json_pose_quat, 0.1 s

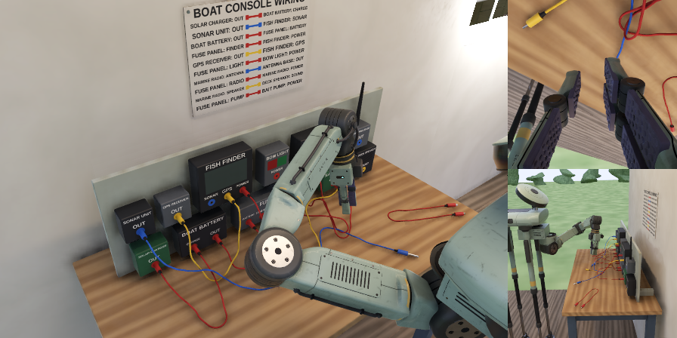R 576 -80 185, -13 -18 -98, 61 -79 6, 23. Base. Camera 52 596 853, 67 -48 -56, -58 -82 1
{"arm": {"position": [0.576, -0.080, 0.185], "rotation": [0.064, 0.942, 0.317, -0.090], "gripper": 0.023}, "base": [0.000, 0.000, 0.000]}

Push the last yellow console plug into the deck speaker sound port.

{"arm": {"position": [0.564, -0.056, 0.169], "rotation": [0.051, 0.983, 0.146, -0.097]}}
